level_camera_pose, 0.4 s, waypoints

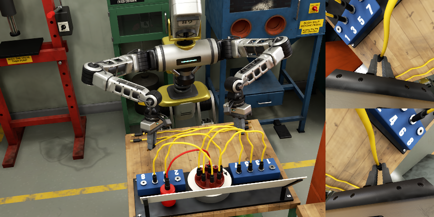R -109 1071 1235, -9 97 -24, -50 -25 -83, 14. L 269 1051 1284, 14 97 -21, -67 25 70, 14. Base. Camera 1168, -3 58 81, 100 6 0
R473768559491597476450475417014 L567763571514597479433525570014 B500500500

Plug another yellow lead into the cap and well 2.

R484763541517588456425482436000 L540756549494588454413518546000
